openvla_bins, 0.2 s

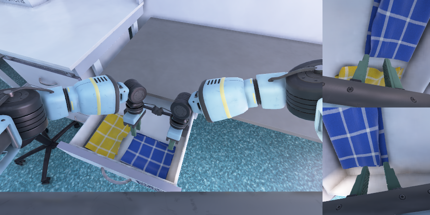R 46 153 609, -13 77 62, 32 -56 76, 31. L -114 104 646, -8 79 61, -34 55 -76, 30. Base. Head 0 54. Camera 1266, 0 -58 -81

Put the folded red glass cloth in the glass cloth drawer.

129 119 121 128 128 128 71 129 117 121 128 128 128 70 128 128 128 128 128
